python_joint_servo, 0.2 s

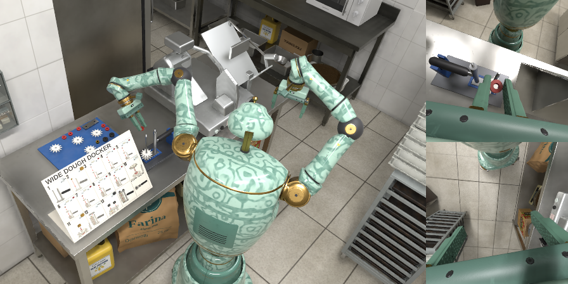R joints 158 22 -92 87 -91 142 -161, 337 -85 459, 0 0 -100, 0 100 0, 110. L joints 134 23 90 102 -97 -131 8, 174 510 211, -12 -65 -75, -98 18 0, 21. Torso joints 267. Base. Camera -979 -215 1498, 67 22 -71, 40 -91 11
right.servo_j([2.755, 0.391, -1.603, 1.523, -1.587, 2.470, -2.809])
right.gripper.move(0.110)
left.servo_j([2.332, 0.408, 1.574, 1.772, -1.689, -2.285, 0.143])
left.gripper.move(0.021)
torso.move(0.267)
base.move(0.000, 0.000, 0.000)

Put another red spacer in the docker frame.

right.servo_j([2.755, 0.390, -1.601, 1.523, -1.586, 2.469, -2.806])
left.servo_j([2.269, 0.347, 1.561, 1.884, -1.720, -2.235, 0.002])
left.gripper.move(0.017)
